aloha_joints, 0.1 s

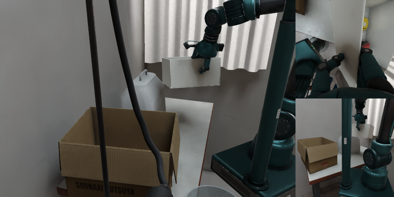R joints -38 -13 122 23 55 36, 342 141 368, 32 -3 -95, 90 -31 32, 0, tips 0 -10 142, 35 6 146, 12 5 146, -12 5 146, -35 5 146. Camera -515 855 694, 82 -42 -40, -46 -89 -1
[-0.666, -0.225, 2.129, 0.402, 0.956, 0.625, 0.00, 0.000, -0.010, 0.142, 0.035, 0.006, 0.146, 0.012, 0.005, 0.146, -0.012, 0.005, 0.146, -0.035, 0.005, 0.146]

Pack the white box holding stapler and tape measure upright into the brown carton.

[-0.777, -0.203, 2.002, 0.473, 1.042, 0.530, 0.00, 0.000, 0.015, 0.128, 0.035, -0.009, 0.139, 0.012, -0.008, 0.140, -0.012, -0.007, 0.140, -0.035, -0.007, 0.140]
